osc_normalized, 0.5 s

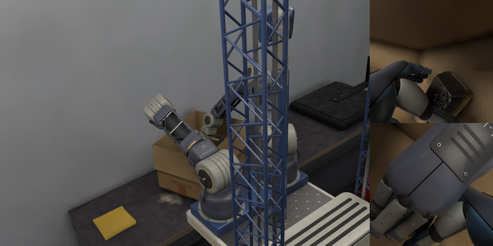R 719 -143 93, 9 -21 -97, 21 96 -18, 81, tips 13 -13 102, 18 88 104, 3 90 105, -11 89 102. L 666 -133 92, 30 6 -95, 17 98 12, 81, tips 13 11 103, 18 -90 104, 4 -91 105, -10 -90 102. Camera -673 760 1242, 75 -45 -49, -56 -82 -11

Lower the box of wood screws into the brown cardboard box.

[-0.041, 0.150, 0.651, -0.006, 0.008, -0.057, -1.00, 0.000, 0.000, 0.000, 0.000, 0.000, 0.000, 0.000, 0.000, 0.000, 0.000, 0.000, 0.000, -0.045, 0.147, 0.660, 0.001, -0.005, -0.052, -1.00, 0.000, 0.000, 0.000, 0.000, 0.000, 0.000, 0.000, 0.000, 0.000, 0.000, 0.000, 0.000]
